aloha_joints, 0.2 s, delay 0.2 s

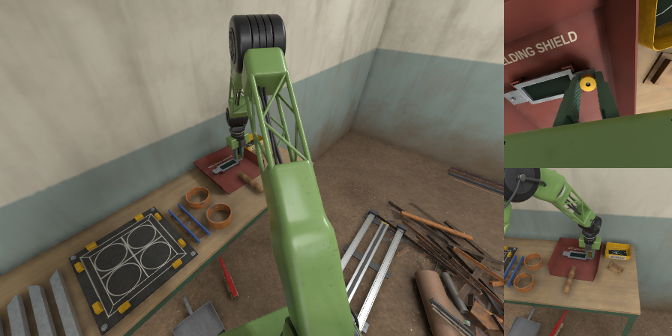R joints 5 45 97 0 37 154, 896 -72 845, 0 0 -100, 36 -93 0, 25. Torso joints 591. Base. Camera 20 166 1523, 73 -26 -64, -34 -94 0
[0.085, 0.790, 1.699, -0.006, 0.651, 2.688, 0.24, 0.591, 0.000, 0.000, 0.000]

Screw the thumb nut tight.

[0.085, 0.791, 1.698, -0.004, 0.654, 2.975, 0.39, 0.591, 0.000, 0.000, 0.000]
